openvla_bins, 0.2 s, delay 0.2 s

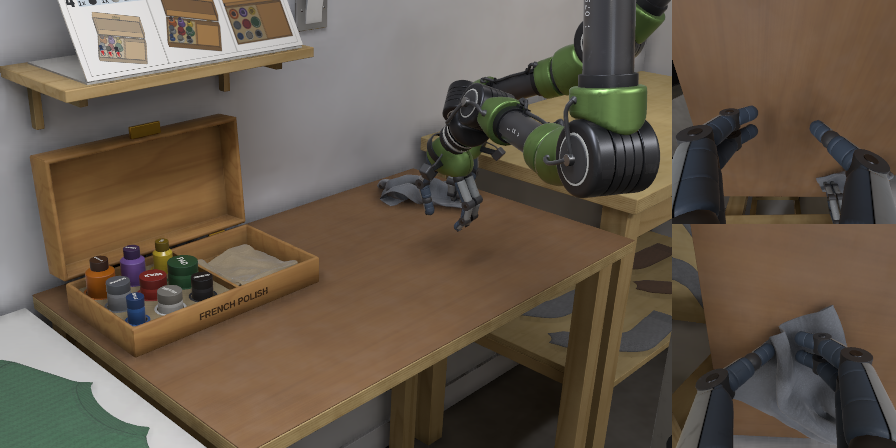R 285 -69 1949, -7 91 40, -52 31 -79, 22, tips 0 -19 145, 12 20 146, -12 20 146. L 201 -18 1582, 1 87 49, -72 -33 61, 57, tips 0 38 146, 12 -36 146, -12 -37 147. Base. Camera 1527, 1 -92 -39

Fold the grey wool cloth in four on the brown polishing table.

128 128 128 128 128 128 19 128 125 130 128 130 129 128 129 129 128 128 128 128 128 128 117 128 128 128 128 128 128 128 128 128 128 128 128
